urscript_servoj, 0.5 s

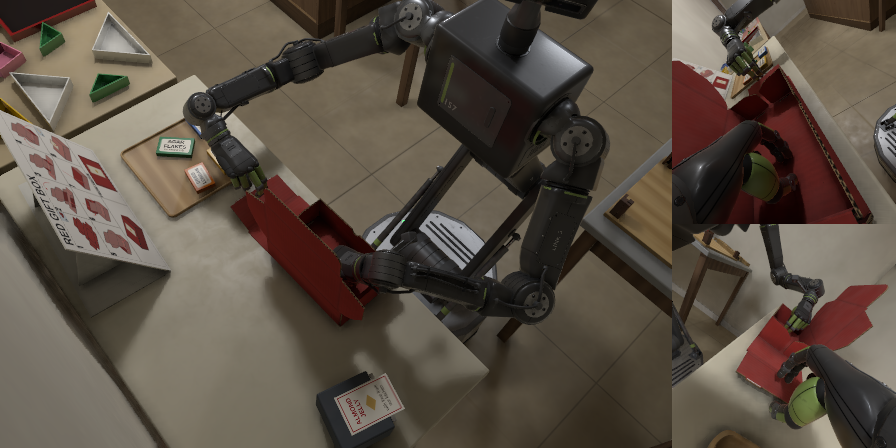R joints 40 42 -25 65 104 -95 -87, 478 -277 36, -2 34 -94, -4 94 34, 35, tips 15 22 124, 23 72 126, 6 71 125, -10 40 66, -21 39 59. L joints 44 26 -50 94 70 -74 -35, 456 38 17, 1 1 -100, -13 99 0, 22, tips 16 -27 124, 23 -63 124, 6 -65 125, -10 -41 60, -22 -40 55. Torso joints 415. Base. Camera 881 418 1171, -37 -37 -85, -76 65 5
servoj([0.6903, 0.7281, -0.4294, 1.1282, 1.8204, -1.6617, -1.5245]) # right
rq_move(163) # right
set_thumb([0.015, 0.022, 0.124]) # right
set_index([0.023, 0.072, 0.126]) # right
set_middle([0.006, 0.071, 0.125]) # right
set_ring([-0.010, 0.040, 0.066]) # right
set_little([-0.021, 0.039, 0.059]) # right
servoj([0.7739, 0.4578, -0.8696, 1.6493, 1.2212, -1.2936, -0.6056]) # left
rq_move(196) # left
set_thumb([0.016, -0.027, 0.124]) # left
set_index([0.023, -0.063, 0.124]) # left
set_middle([0.006, -0.065, 0.125]) # left
set_ring([-0.010, -0.041, 0.060]) # left
set_little([-0.022, -0.040, 0.055]) # left
set_torso([0.415])
set_base([0.000, 0.000, 0.0000])

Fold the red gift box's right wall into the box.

servoj([0.6714, 0.7061, -0.4349, 1.1478, 1.8051, -1.6320, -1.5149]) # right
rq_move(162) # right
set_thumb([0.015, 0.022, 0.125]) # right
set_middle([0.006, 0.072, 0.126]) # right
set_ring([-0.010, 0.041, 0.066]) # right
set_little([-0.021, 0.039, 0.060]) # right
servoj([0.7522, 0.4583, -0.8728, 1.6343, 1.2199, -1.2700, -0.6284]) # left
rq_move(194) # left
set_thumb([0.015, -0.028, 0.124]) # left
set_index([0.023, -0.066, 0.125]) # left
set_ring([-0.010, -0.040, 0.063]) # left
set_little([-0.021, -0.040, 0.057]) # left
set_base([0.000, 0.000, 0.0001])
